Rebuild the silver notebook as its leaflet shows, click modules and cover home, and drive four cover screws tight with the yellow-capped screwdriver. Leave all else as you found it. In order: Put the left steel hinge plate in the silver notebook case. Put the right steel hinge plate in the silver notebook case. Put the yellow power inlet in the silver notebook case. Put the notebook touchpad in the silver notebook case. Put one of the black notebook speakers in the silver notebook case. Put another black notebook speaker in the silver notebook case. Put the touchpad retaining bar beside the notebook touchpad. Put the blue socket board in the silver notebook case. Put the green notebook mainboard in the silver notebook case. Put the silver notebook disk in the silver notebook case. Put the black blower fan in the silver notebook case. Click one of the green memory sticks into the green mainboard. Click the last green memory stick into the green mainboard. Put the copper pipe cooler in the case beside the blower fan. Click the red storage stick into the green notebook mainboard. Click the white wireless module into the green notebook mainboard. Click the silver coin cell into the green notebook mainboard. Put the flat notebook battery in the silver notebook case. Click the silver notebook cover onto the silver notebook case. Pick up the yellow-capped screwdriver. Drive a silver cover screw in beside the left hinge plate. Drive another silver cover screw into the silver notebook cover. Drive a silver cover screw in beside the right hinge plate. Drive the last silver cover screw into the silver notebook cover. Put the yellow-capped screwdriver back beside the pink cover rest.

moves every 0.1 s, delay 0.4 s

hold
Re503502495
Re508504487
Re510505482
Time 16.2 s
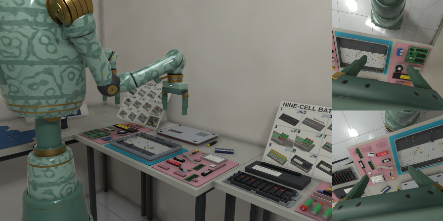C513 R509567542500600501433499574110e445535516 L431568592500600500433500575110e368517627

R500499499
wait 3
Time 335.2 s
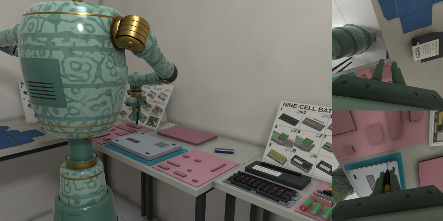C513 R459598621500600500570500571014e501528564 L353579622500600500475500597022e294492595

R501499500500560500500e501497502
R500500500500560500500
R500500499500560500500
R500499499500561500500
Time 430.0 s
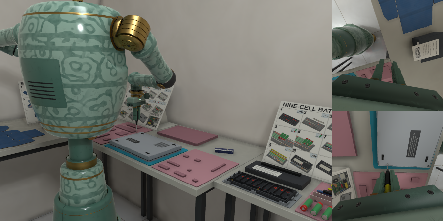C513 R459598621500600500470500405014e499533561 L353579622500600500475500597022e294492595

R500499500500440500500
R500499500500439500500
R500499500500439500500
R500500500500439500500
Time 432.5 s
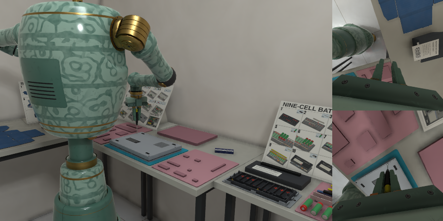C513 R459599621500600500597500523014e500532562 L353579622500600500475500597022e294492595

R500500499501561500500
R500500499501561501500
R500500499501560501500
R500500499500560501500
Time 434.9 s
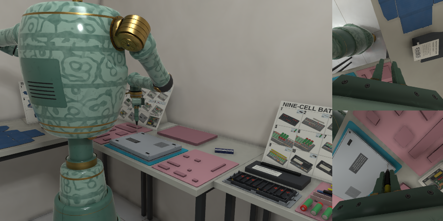C513 R459598621500600500483500599014e496537559 L353579622500600500475500597022e294492595

R501497499500441500500
R501498499500444500500
R500499500499465500500
R500500500499487500500
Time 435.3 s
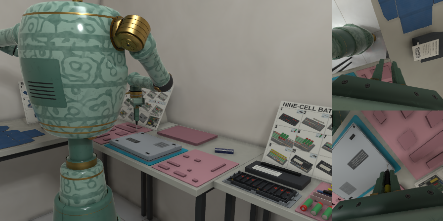C513 R459598621500600500450500587014e497537559 L353579622500600500475500597022e294492595

hold
hold
hold
hold
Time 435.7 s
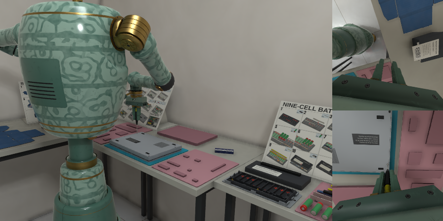C513 R459598621500600500413500549014e498536560 L353579622500600500475500597022e294492595

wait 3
R500499500500475500500
R500499500500450500500
R500500500500440500500
R501500499499440500500
R501500499499440500500
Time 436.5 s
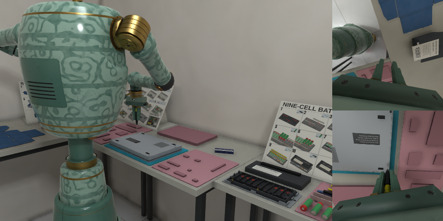C513 R459598621500600500404500527014e498535560 L353579622500600500475500597022e294492595

R500500500499440500500
R500500500500440499500
R500500500500439499500
R500500500500439500500
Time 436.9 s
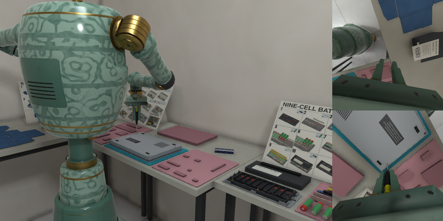C513 R459598621500600499412499452014e498534560 L353579622500600500475500597022e294492595

R500499500500439500500
R501499500500439500500
R501500500500440500500
R500501500500439500500
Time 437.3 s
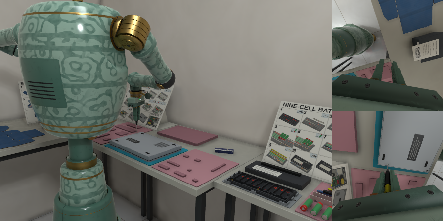C513 R459598621500600499481500402014e499533561 L353579622500600500475500597022e294492595

R500500500500439500500
R500499500500439500500
R500500500500440500500
R500500500500439500500
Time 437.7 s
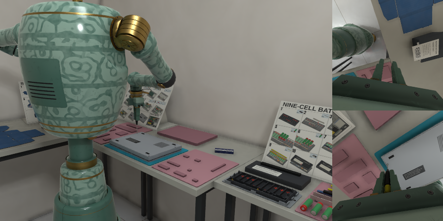C513 R459598621500600500565500424014e499533561 L353579622500600500475500597022e294492595

R500500500500439500500
R500500500500439500500
R499500500499448500500
R499500500499488500500
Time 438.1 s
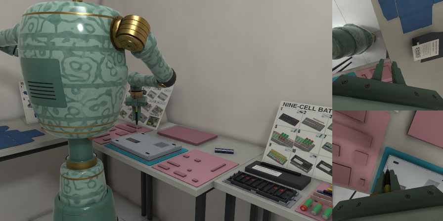C513 R459598621500600501600500502014e500532561 L353579622500600500475500597022e294492595

R500500499500533500500
R501500499501556499500
R501500499500561499500
R500499500500560500500
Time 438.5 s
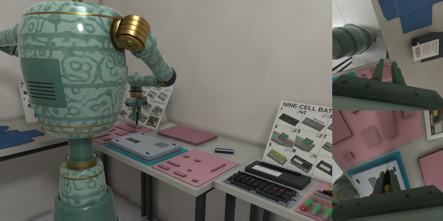C513 R459598621499600500581501559014e500531562 L353579622500600500475500597022e294492595

R500499500501560500500
R500500499501561500500
R500500499501560500500
R500500499501560500500
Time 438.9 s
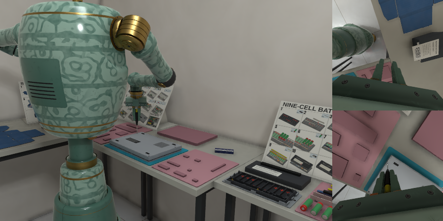C513 R459598621500600500598500479014e499532562 L353579622500600500475500597022e294492595

R500499499500561500500
R500499499500561501500
R500500499500561501500
R500500499500561500500e501500500
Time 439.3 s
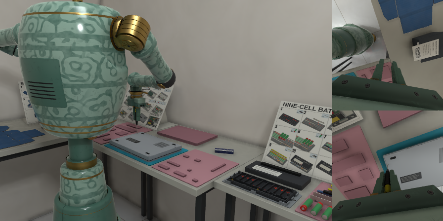C513 R459599621501600501535500406014e499533561 L353579622500600500475500597022e294492595

R500500500500561500500
R500499500500560500500
R500499500500560500500
R499500500500561500500
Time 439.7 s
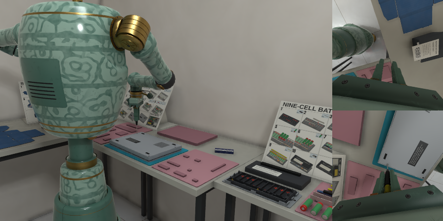C513 R459599621500600500459500409014e499534561 L353579622500600500475500597022e294492595

R499500499500561500500
R499500499501561500500
R500500500501561500500
R500500500501561500500
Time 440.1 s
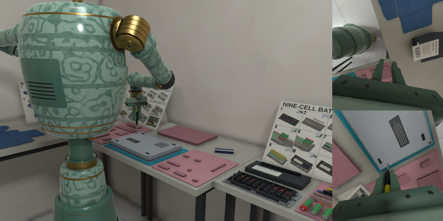C513 R459599621500600499401500485014e498535561 L353579622500600500475500597022e294492595

R500499500501561500500
R500499500501561500500
R500500499501557500500
R500500499501536500500
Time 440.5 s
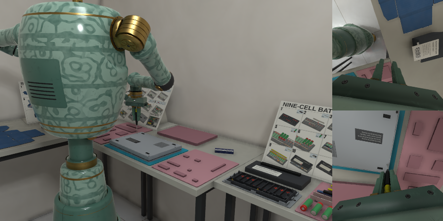C513 R459599621500600500419500559014e497536560 L353579622500600500475500597022e294492595

R500499500500513500500
R500500500500502500500
hold
R500500499500500500500
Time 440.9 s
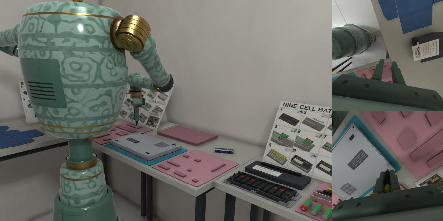C513 R459598621500600501482500598014e496538559 L353579622500600500475500597022e294492595

hold
hold
hold
R500498500500476500500
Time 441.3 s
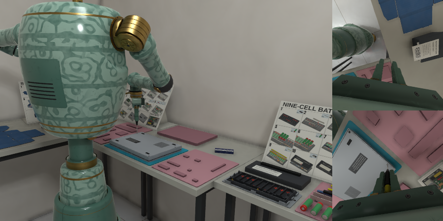C513 R459599621500600500483500598014e496538559 L353579622500600500475500597022e294492595

R500497500500451500500
R500497500499440500500
R500498499499440500500
R500499499499440500500
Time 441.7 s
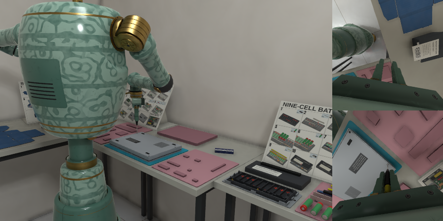C513 R459598621500600500470500595014e497537559 L353579622500600500475500597022e294492595

R501499499499440500500
R501499500499439500500
R500500500500440500500
R500500500500440500500
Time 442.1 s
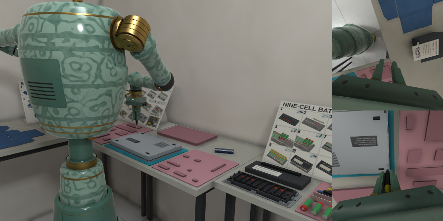C513 R459598621500600500404500528014e498536560 L353579622500600500475500597022e294492595

R500499500500439499500
R500499500500439499500
R500500500499439500500
R501500500499440500500
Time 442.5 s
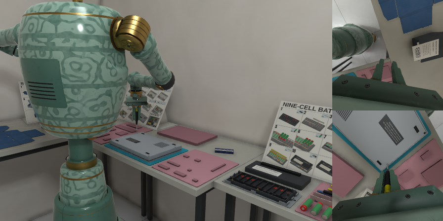C513 R459598621500600500417500444014e498535560 L353579622500600500475500597022e294492595

R500499500500439500500
R500499500501439500500
R500500499500439500500
R501500499500440500500
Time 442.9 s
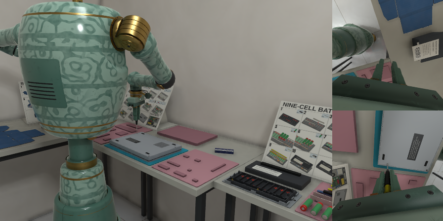C513 R459598621500600499481499402014e499533561 L353579622500600500475500597022e294492595

R501500500500440500500
R500499501500440500500
R500499501500439500500
R500499500500439500500
